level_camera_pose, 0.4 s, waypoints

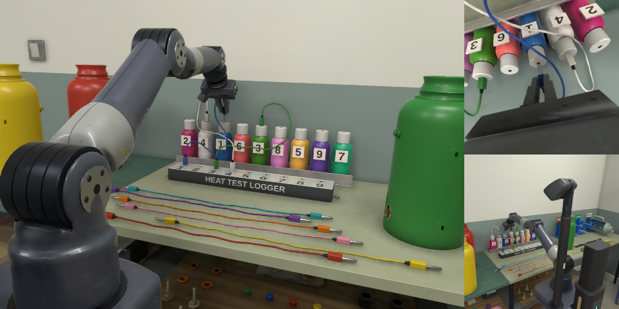R -24 151 1236, 17 75 64, -96 -1 27, 12. Base. Camera 375, 1 25 97, 100 -2 0
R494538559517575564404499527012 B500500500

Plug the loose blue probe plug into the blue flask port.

R494540559517575564404499527000
